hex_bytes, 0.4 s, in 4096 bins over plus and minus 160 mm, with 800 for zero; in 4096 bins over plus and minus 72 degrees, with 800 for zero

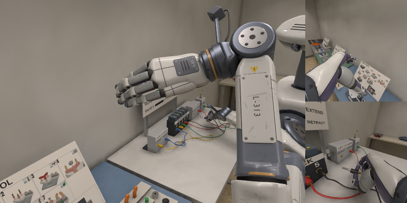R 373 711 1418, -44 81 39, 35 -25 90, 2, tips 18 34 106, 19 57 108, 7 45 63, -10 43 56, -22 41 51. L -17 158 458, -51 67 54, 83 24 50, 96, tips 15 12 123, 21 -106 124, 4 -106 125, -13 -107 122, -28 -104 102. Base. Camera 773, 0 37 93, 100 1 0

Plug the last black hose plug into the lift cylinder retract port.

843B04A1E77A71893DFFF800800800800800800800800800800800800800800800800800800800800800000800800800800800800800800800800800800800800800800800800
